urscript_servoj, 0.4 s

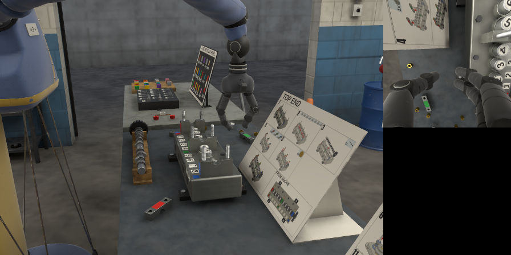R joints 104 31 -118 91 -69 11 -29, 843 -206 145, 0 0 -100, -100 4 0, 35, tips 0 -29 176, 15 28 178, -15 27 178. Torso joints 744. Base. Camera 561 -1335 513, 10 94 -31, 99 -11 -2
servoj([1.8077, 0.5429, -2.0608, 1.5834, -1.2041, 0.1881, -0.5019])
rq_move(197)
set_thumb([0.000, -0.029, 0.176])
set_index([0.015, 0.028, 0.178])
set_middle([-0.015, 0.027, 0.178])
set_torso([0.744])
set_base([0.000, 0.000, 0.0000])

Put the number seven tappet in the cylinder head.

servoj([1.7560, 0.3937, -2.0218, 1.4870, -1.2020, 0.1936, -0.4602])
set_index([0.015, 0.029, 0.178])
set_middle([-0.015, 0.028, 0.178])
set_base([0.000, 0.000, -0.0001])
